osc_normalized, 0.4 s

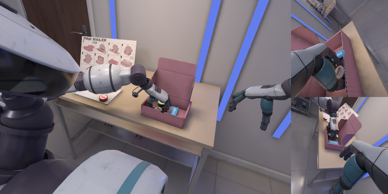R 677 -442 1007, -1 0 -100, 52 85 0, 110, tips 21 -8 153, 30 123 154, 6 123 155. L 764 -47 837, 21 6 -98, -28 96 0, 43, tips 21 -24 153, 30 -90 154, 6 -86 154. Base. Camera 43 -250 1445, 76 30 -58, 39 -92 4

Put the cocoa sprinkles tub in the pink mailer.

[0.000, 0.000, 0.000, 0.000, 0.000, 0.000, -0.84, 0.000, 0.000, 0.000, 0.000, 0.000, 0.000, 0.000, 0.000, 0.000, 0.004, -0.003, -0.054, 0.000, 0.000, 0.000, 0.52, 0.000, 0.000, 0.000, 0.000, 0.000, 0.000, 0.000, 0.000, 0.000, 0.000, 0.000, 0.000]
